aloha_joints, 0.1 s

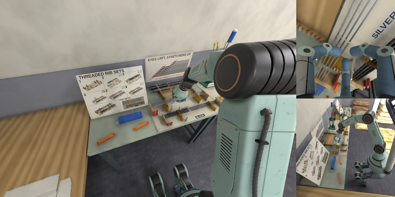R joints 22 16 101 21 43 145, 503 -156 60, 22 8 -97, -98 2 -22, 20, tips 0 -18 133, 16 9 133, -15 9 132. Torso joints 66. Base. Head -18 45. Camera 87 185 586, 67 -22 -71, -31 -95 0
[0.389, 0.274, 1.758, 0.363, 0.745, 2.528, 0.14, 0.000, -0.018, 0.133, 0.016, 0.009, 0.133, -0.015, 0.009, 0.132, 0.066, 0.000, 0.000, 0.000, -0.314, 0.785]

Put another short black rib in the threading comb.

[0.387, 0.278, 1.692, 0.336, 0.797, 2.562, 0.14, 0.000, -0.018, 0.133, 0.016, 0.009, 0.133, -0.015, 0.009, 0.132, 0.066, 0.000, 0.000, 0.000, -0.313, 0.785]
